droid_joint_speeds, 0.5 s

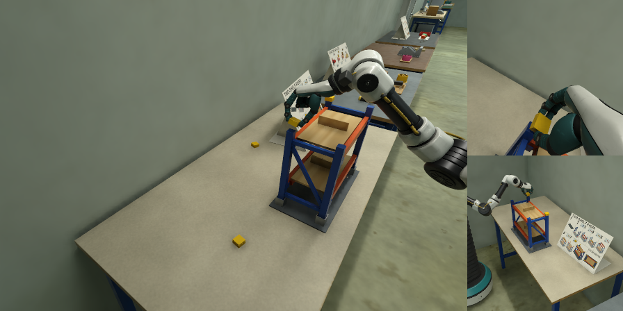R joints 37 53 95 49 -81 21, 549 -505 339, 24 12 -96, 94 -26 21, 23, tips 15 28 124, 24 67 125, 6 66 125, -10 42 56, -22 42 51. Torso joints 423. Base. Camera 478 217 679, 29 -78 -56, -94 -35 0

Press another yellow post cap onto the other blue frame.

[-0.04, 0.03, 0.01, 0.03, 0.05, 0.02, 0.91, 0.000, 0.000, 0.000, 0.000, 0.000, 0.000, 0.000, 0.000, 0.000, 0.000, 0.000, 0.000, 0.000, 0.000, 0.000, 0.000, 0.000, 0.000, 0.000]
